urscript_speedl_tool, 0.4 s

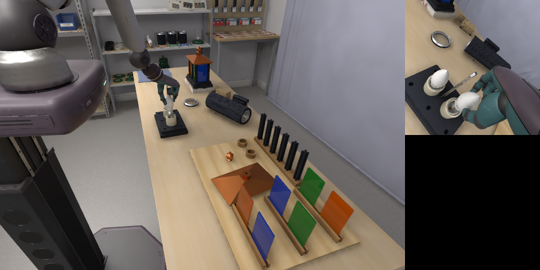R -143 426 888, 0 100 0, 76 0 65, 15, tips 15 26 124, 15 68 125, 7 45 63, -10 43 56, -22 42 51. Base. Camera 578, 0 56 83, 100 -1 0

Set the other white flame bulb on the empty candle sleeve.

speedl(in_tool([-0.003, 0.002, 0.014, -0.06, 0.03, 0.00]), a=5)
rq_move(255)
set_thumb([0.000, 0.000, 0.000])
set_index([0.000, 0.000, 0.000])
set_middle([0.000, 0.000, 0.000])
set_ring([0.000, 0.000, 0.000])
set_little([0.000, 0.000, 0.000])
set_base([0.000, 0.000, 0.000])
